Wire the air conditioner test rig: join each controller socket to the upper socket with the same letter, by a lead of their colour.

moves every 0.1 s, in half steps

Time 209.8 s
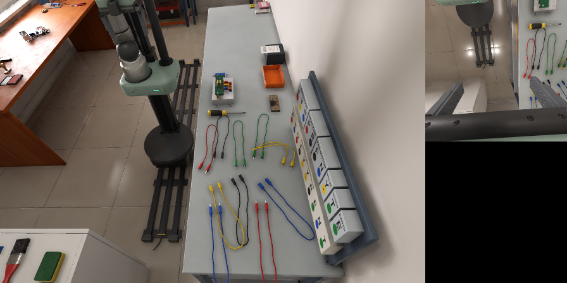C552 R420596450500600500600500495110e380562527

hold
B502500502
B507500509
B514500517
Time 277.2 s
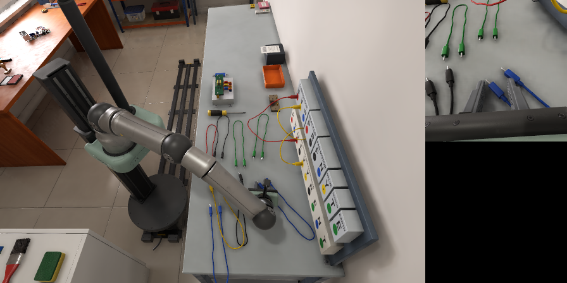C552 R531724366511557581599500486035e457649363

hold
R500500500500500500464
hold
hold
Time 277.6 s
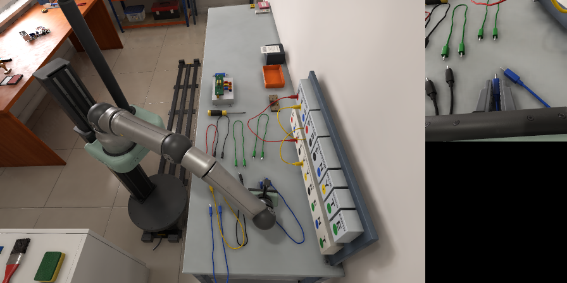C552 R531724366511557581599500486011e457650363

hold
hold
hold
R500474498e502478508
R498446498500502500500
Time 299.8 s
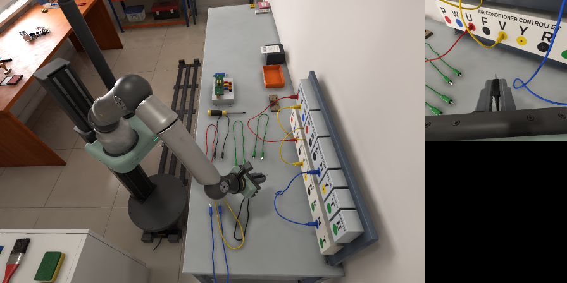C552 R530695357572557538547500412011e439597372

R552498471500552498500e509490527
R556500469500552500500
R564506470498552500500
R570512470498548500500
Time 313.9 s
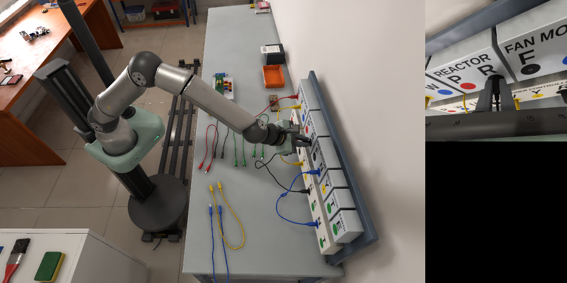C552 R568669375582555517496534406011e446594394

R502500500500502496514
hold
R500500500
hold
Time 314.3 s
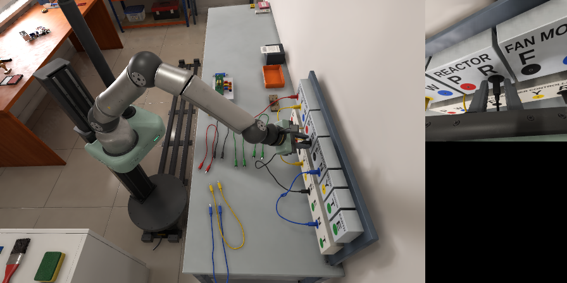C552 R568669375583554516496535406025e445593393

hold
hold
R490492499
R478484497
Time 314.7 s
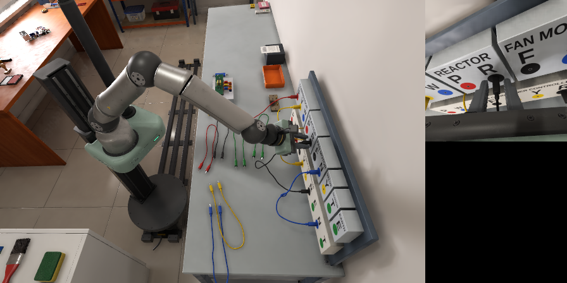C552 R567668375583554516496535406025e445592393

R462476492
R448472491500498502500
R432478502500490504500
R423492514498480506500
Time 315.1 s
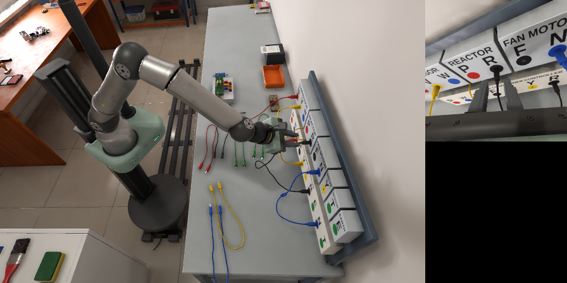C552 R556663374582554518498534406025e436585393

R435504522495464512500
R450508525495448518500e504504496
R459512524493442520500
R459512524491442520500
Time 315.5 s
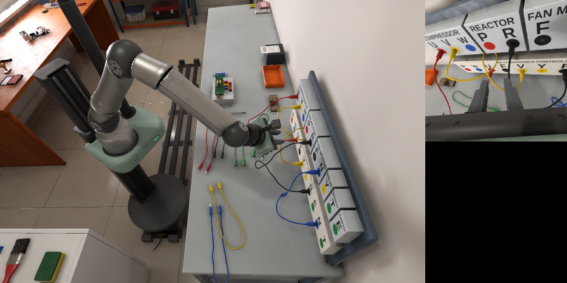C552 R544664379565564541527531409025e435584392

R461510522489442517500
R465512522489442515500
R465512520487442513500
R467510520485444511500
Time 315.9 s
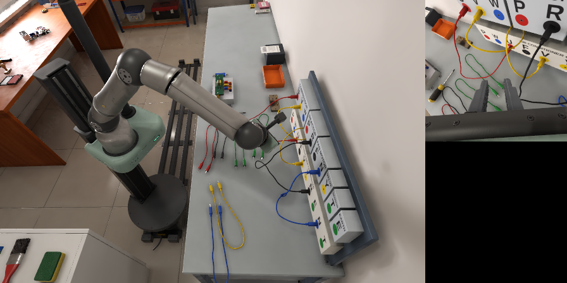C552 R536666384535574557560529426025e441589390

R469510520485444511500
R471512518485444509500
R473512517486444505500
R473512517486442503500
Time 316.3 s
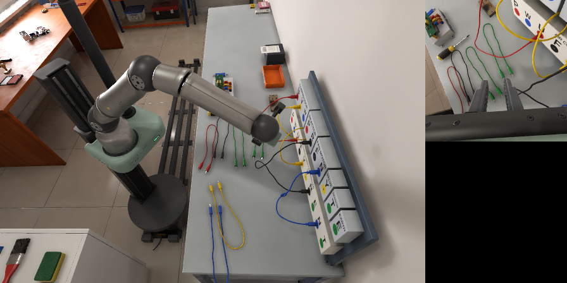C552 R529668388506582557585526454025e446595390

R475514517486444503500
R477512515486444501500
R477512515488444499500
R479512515488444497500
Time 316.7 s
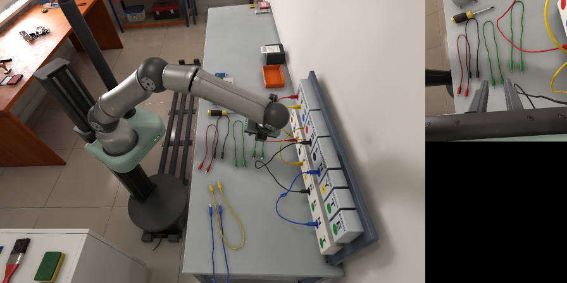C552 R524671390485587547596524487025e451599394

R481514515490444495500
R481514515492446496500
R483514513492446496500
R485512513494444494500
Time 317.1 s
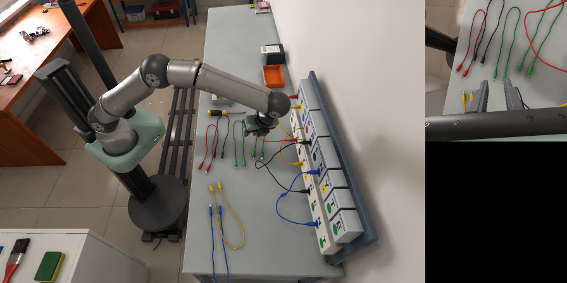C552 R519674394470591529593520531025e452599399

R485512515498444494500
R485514513500446496500
R487514515500446496500
R487514515502446498500
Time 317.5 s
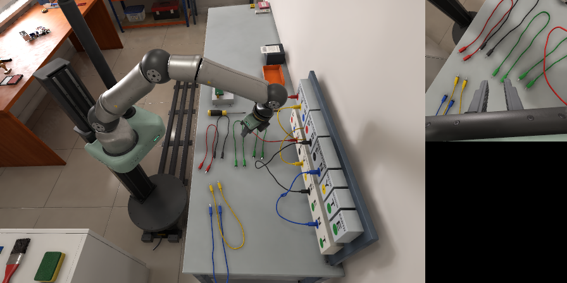C552 R516677397465592514573517567025e451597403

R487514515502446498500
R489516515504446500500
R489516515506448502500
R489516513506448504500
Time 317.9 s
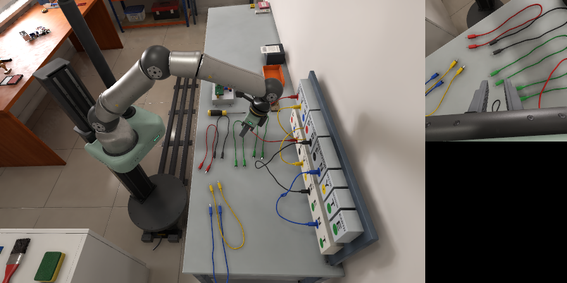C552 R514680400461592502540515591025e451597406

R487516513506448506500
R489516515506448506500
R489518515506448508500
R489516513503448510500
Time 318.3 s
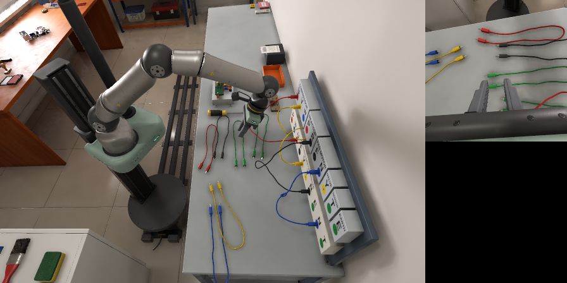C552 R511684404458590490500511599025e452597409

R491516512501448512500
R491518512501450514500
R491518512499450514500
R491518510497450516500
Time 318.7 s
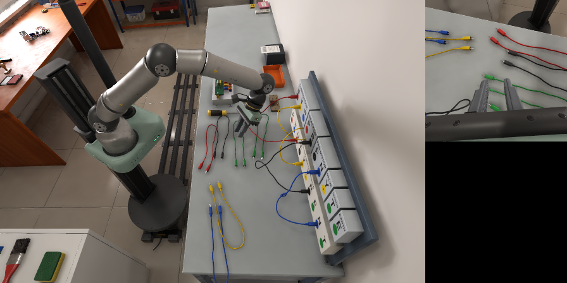C552 R509688406456586473461508591025e453599413

R491518512495450516500
R493520510493450516500
R494520508491450516500
R496520508489450515500
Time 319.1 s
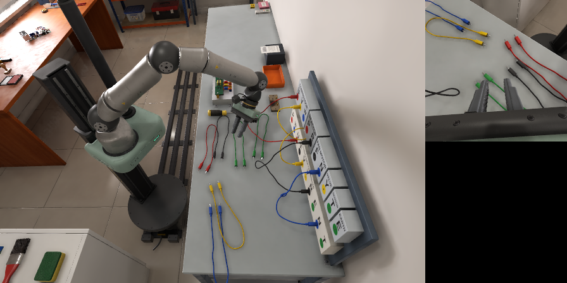C552 R507692408461579453428505569025e454600419

R496520508487450513500
R496522508485450511500
R498524506483450511500
R498526504483450511500
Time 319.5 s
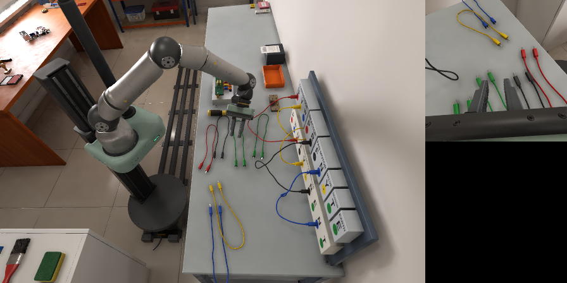C552 R507697409473571435409504541025e454601426

R498528504481450509500
R500530506482452507500
R498532506486464503500
R496530504492478502500
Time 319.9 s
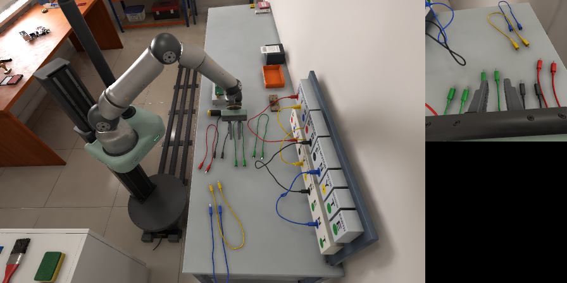C552 R506704411498559419400500503025e453602433

R496520500496490502500
hold
hold
hold
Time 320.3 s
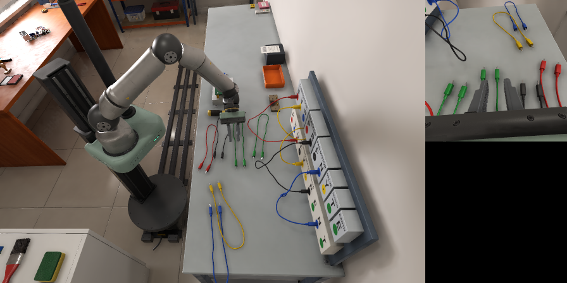C552 R506707411501557418400500498025e453603435

R499508476
R501518452
R499530442
R499538444
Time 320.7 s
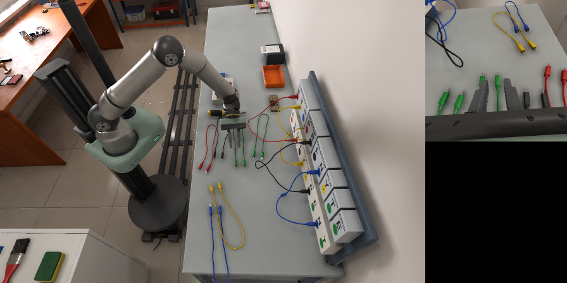C552 R506710402501557418400500499025e455604431

R501548450
R500556458
R499548476
R501536490
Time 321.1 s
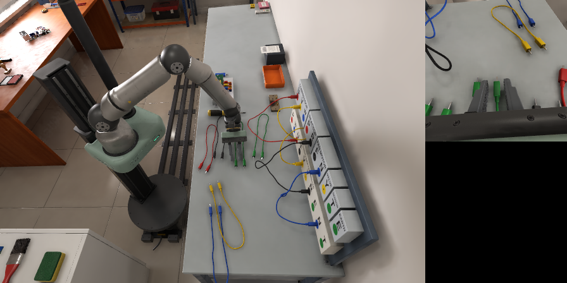C552 R506721393501557418400499499025e459610429

R500522498
R500512500
hold
hold
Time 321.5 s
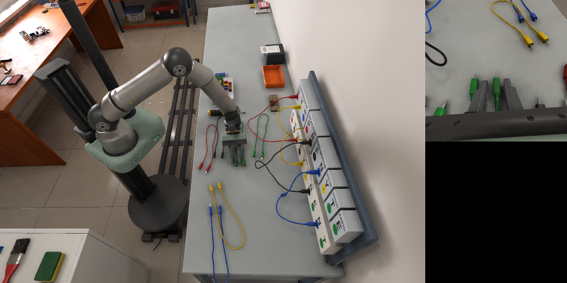C552 R506724393501557418400500499025e461613429

R500500500500500498475
hold
hold
hold
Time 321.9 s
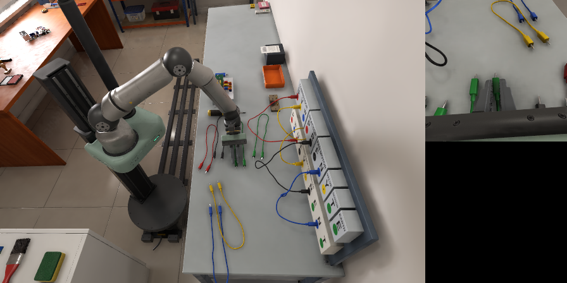C552 R506724393501557418400501499011e461613429

hold
hold
R498474494
R497446486502498502500
R492428463508488504500
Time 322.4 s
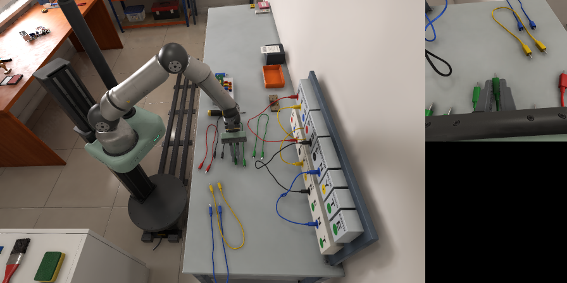C552 R505717391503559419400500496011e458608428

R491422443514478507500
R488426429518472509500
R488436423519466511500
R491446417517464513500
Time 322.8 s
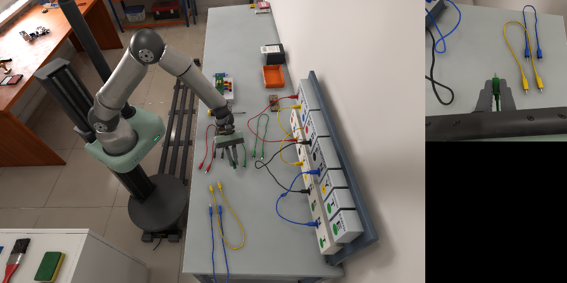C552 R503701375515569430404494473011e444588415

R491452413515462515500
R493456409513462515500
R493458407511460515500
R497464404505458514500
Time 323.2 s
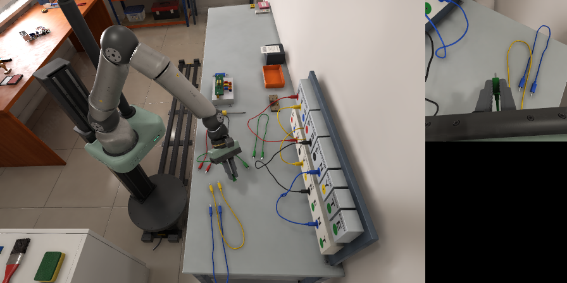C552 R502692355526578443417487445011e430578402

R502468402499458512500
R506470400495458510500
R510474398492456506500
R517480405488458501500
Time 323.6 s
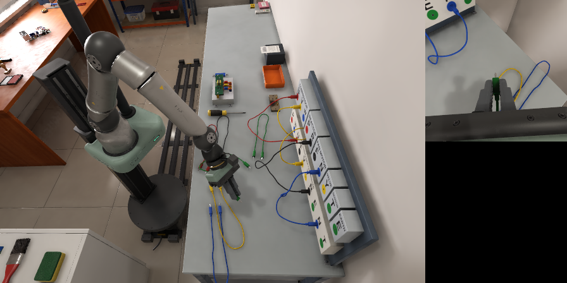C552 R504686332539577450440480423011e424576392

R523484413486458497500
R524490425488462495500e486516435
R523496439490468493500
R527496445490472491500
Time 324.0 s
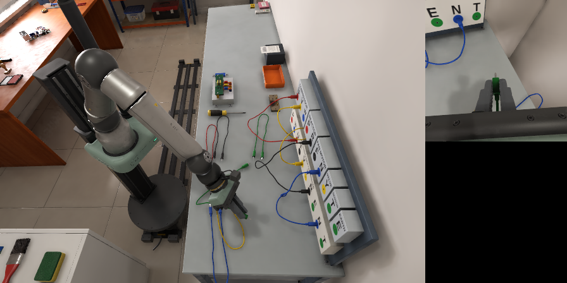C552 R509685317554571456462474411011e421580378

R537498448489470489500
R551504443487464485500
R566510436487460481500e440598350
R581518441489458479500e452628355
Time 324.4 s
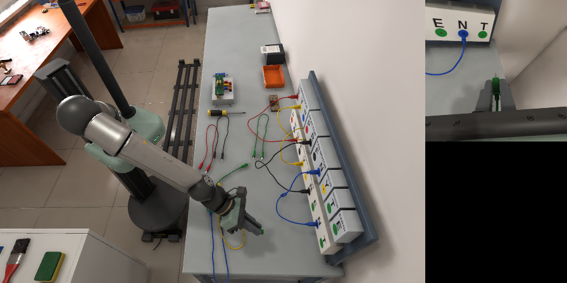C552 R521686304572562467484468406011e411593351

R597526451491462479500e485642383
R606538466495478486500e536624436
R611550484496490492500e581598485
R614556504
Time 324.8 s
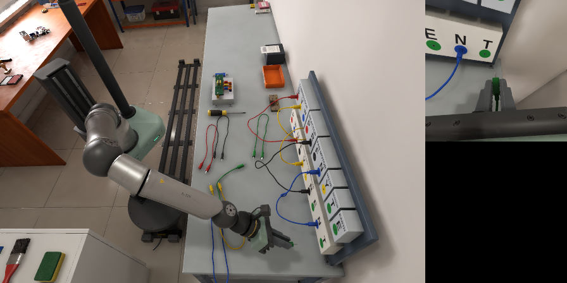C552 R540694298581554477496466406011e418618337

R607556512
R581542517
R553528515
R526512509
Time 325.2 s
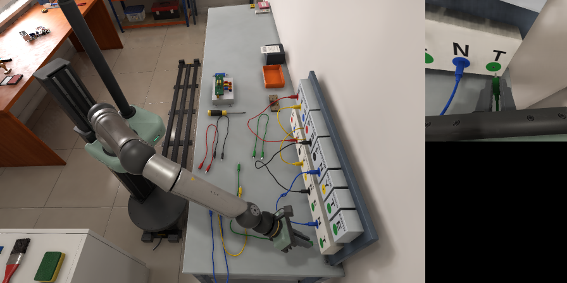C552 R559703300581554477496466406011e435630344

hold
R502500502
hold
hold
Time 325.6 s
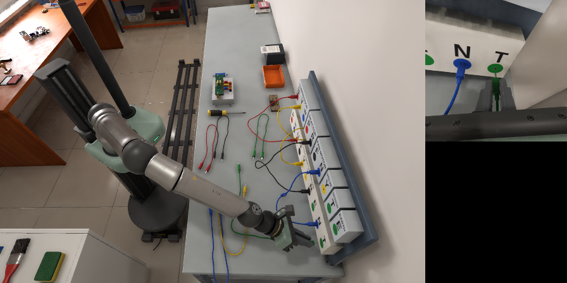C552 R559703301581554477496466406011e437631344

hold
R504500500
R508500500
R510502503
R510502501
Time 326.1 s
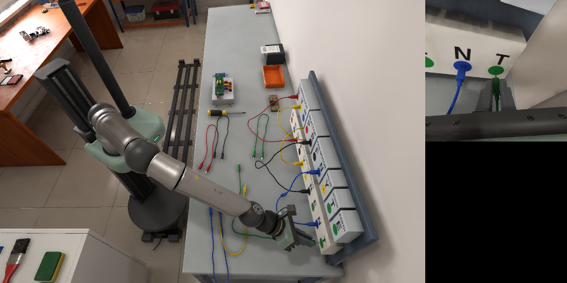C552 R561704301581554477496466406011e438631345

R512500499
R512498501
R512500501
R514500501
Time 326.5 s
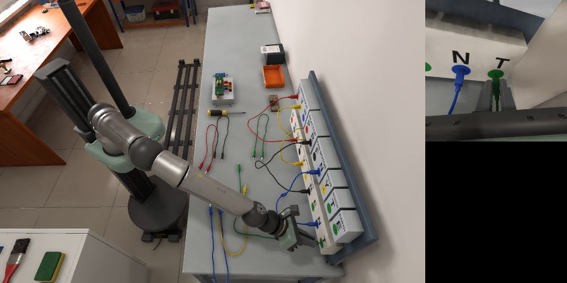C552 R563703301581554477496466406011e441632348

R514500501
R514500501
R516500501
R520502501
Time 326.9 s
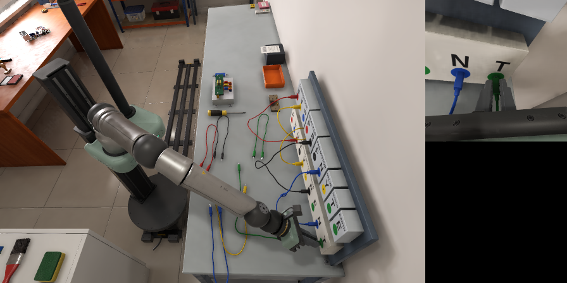C552 R564703300581554477496466406011e443633350

R522500501
R518500501
R516500501
hold
hold
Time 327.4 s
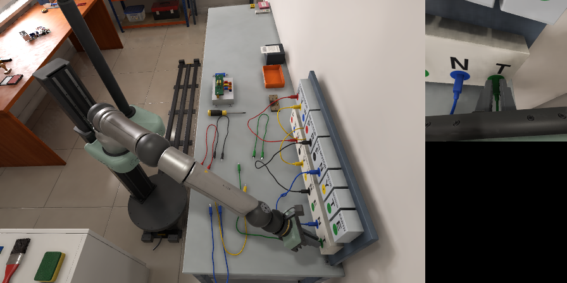C552 R565703300581554477496466406011e445633351

R508500500
R502500500500500498514
R500500502
hold
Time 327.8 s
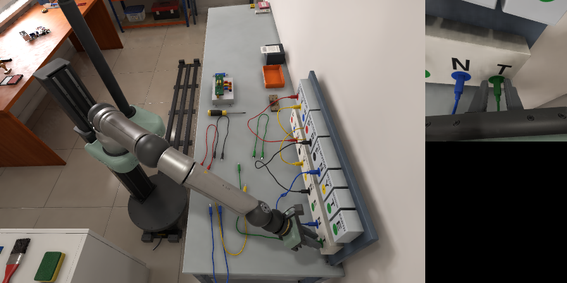C552 R565703301581554477496466406025e444633350

hold
hold
hold
hold
R490494501
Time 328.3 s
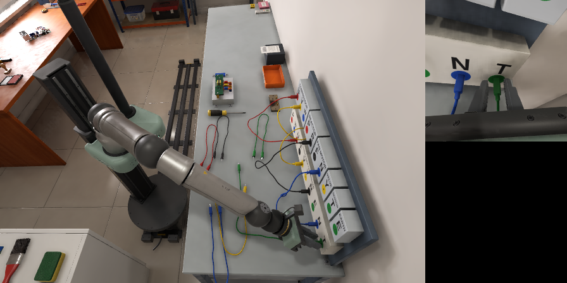C552 R565703301581554477496466406025e444633350

R478486505
R461474508
R447470513
R423472512
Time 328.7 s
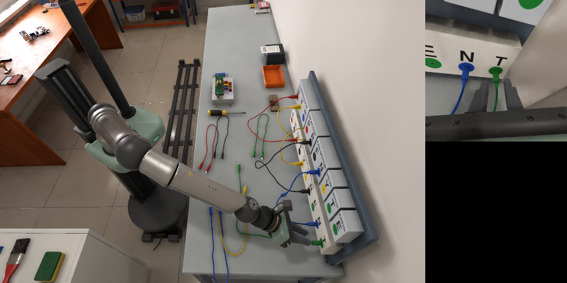C552 R555698303581554476495466406025e434625344

R403478513500498502500
R391478516502496504500
R387478522505492510500
R386480530507488516500
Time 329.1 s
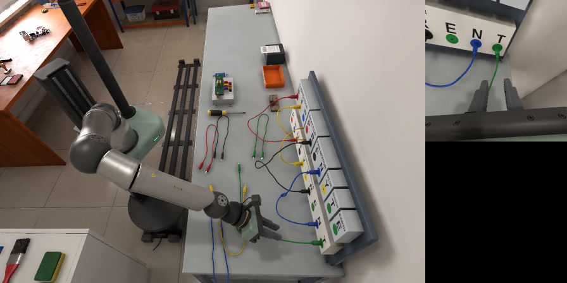C552 R534693306580557479499467406025e412613336

R390482538509484523500
R397482548509480527500
R405482557509476527500
R418484567511470527500e504424576
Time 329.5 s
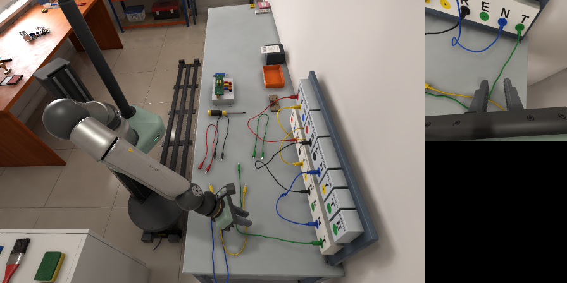C552 R509689318569572496522474406025e404593348

R430486576513466523500e506440566
R447488587513460515500e494466538
R459494590518454507500
R473502591524454497500
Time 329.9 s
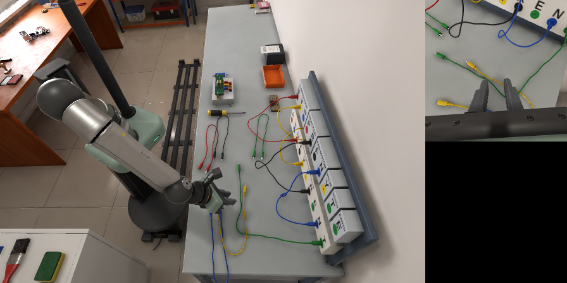C552 R498687337559577524551487415025e402584357

R485506589529456490500
R489514586531458486500
R491522582533462486500
R490528566527472489500
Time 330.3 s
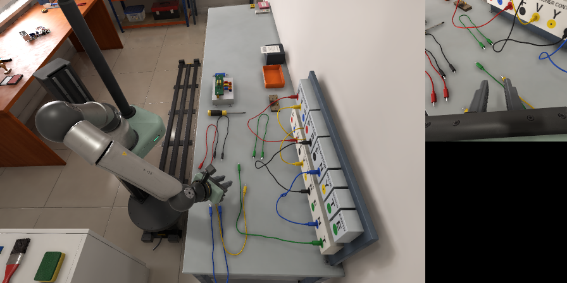C552 R495691355554562557573498432025e400593347

R492528544516484493500
R495518524508492496500
hold
hold
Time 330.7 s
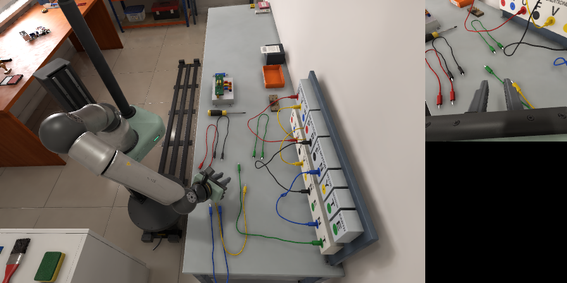C552 R494694359552557563577500436025e401598342

R500500500
R502502504500498500504
R511508523500488500500
R520518543500476500500
R527526556500468500500e566524508
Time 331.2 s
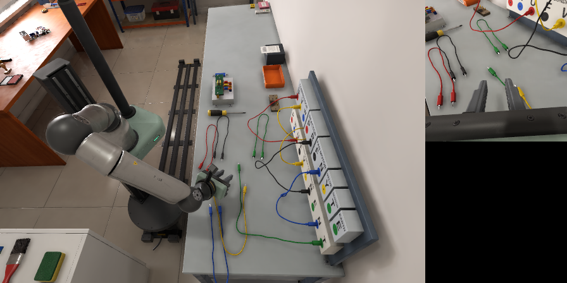C552 R497696364546557568583500443029e405601342

R529534560500466500500e581526519
R529540560500468500500e589528527
R527544558500470500500e587530529
R527550556500476500500e573538522
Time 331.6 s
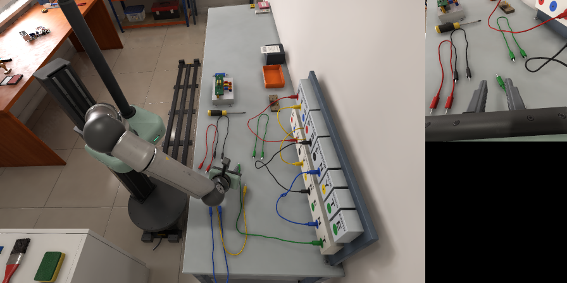C552 R502703376530557576593500463029e424607347

R527556552500482500500e565542520
R526564544e559542519
R522566537498498500500e545542513
R515556523e528540502
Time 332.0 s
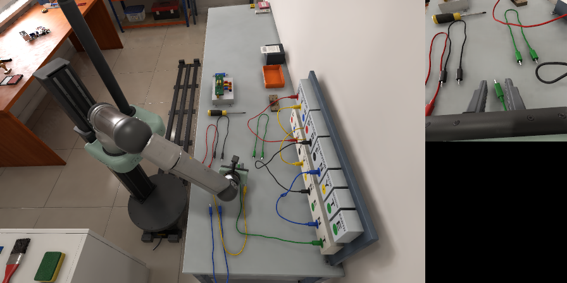C552 R508718388522557579596500474029e437616351

R505540510500500500500
R502524502
R500514500
hold
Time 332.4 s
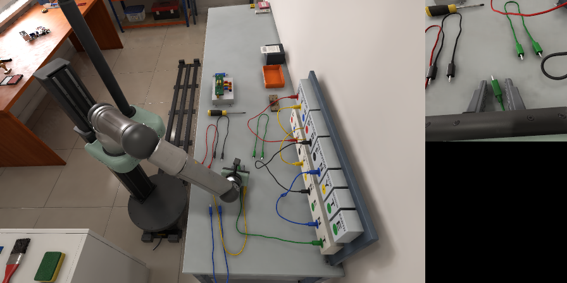C552 R509724389521557579597500474029e439621350

hold
R500500500500500500471
hold
hold
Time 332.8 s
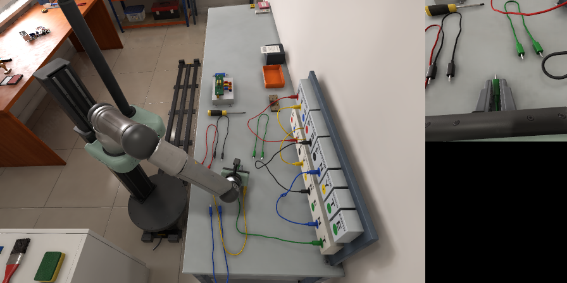C552 R509724389521557579596500474011e439621350

hold
hold
hold
R500474498
R500446494500502500500
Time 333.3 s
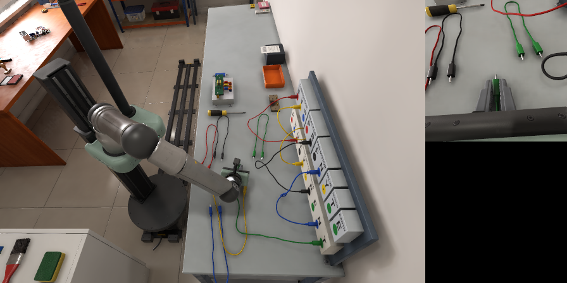C552 R509722389522557579596500474011e438620351

R501420482500508500500
R502404468500516500500
R503402454500526500500
R505408446500534500500
